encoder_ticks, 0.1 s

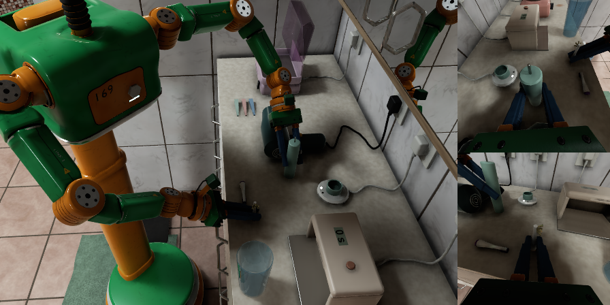R joints 52 8 -111 72 -40 -25 -70, 402 135 25, 52 72 -45, 81 -59 0, 10. L joints 64 83 -111 85 1 26 -115, 388 313 65, 60 -46 -65, -60 -80 0, 30. Torso joints 891. Camera 718 -309 779, -47 53 -71, 75 66 -1
2640,2135,781,2864,1595,1769,1255,10,2778,2997,789,3018,2057,2340,744,30,891

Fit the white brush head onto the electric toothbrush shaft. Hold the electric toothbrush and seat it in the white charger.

2681,2147,760,2918,1658,1742,1225,0,2807,3017,785,3044,2003,2334,797,0,891
